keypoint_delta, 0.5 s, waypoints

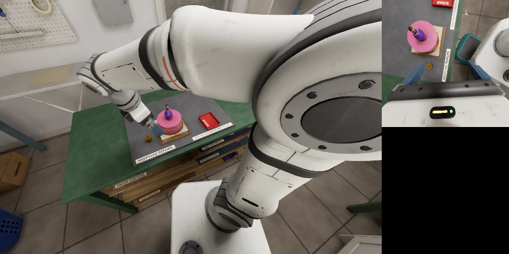R -145 366 316, 25 95 20, 63 0 -78, 110. Camera 603, 0 78 62, 100 0 0

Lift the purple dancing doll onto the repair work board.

R536534545468487483484488619
